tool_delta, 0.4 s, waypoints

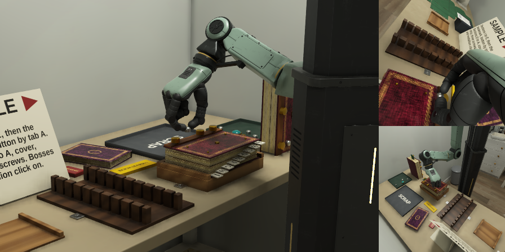R -3 413 1518, 0 100 1, -82 1 -57, 2, tips 23 40 129, 24 69 131, 8 54 76, -13 51 67. Base. Camera 535, 0 26 97, 100 -1 0

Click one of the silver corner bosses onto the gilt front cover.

R508512508500501488499t501507497i501493497m500500500r500500500 B500500500
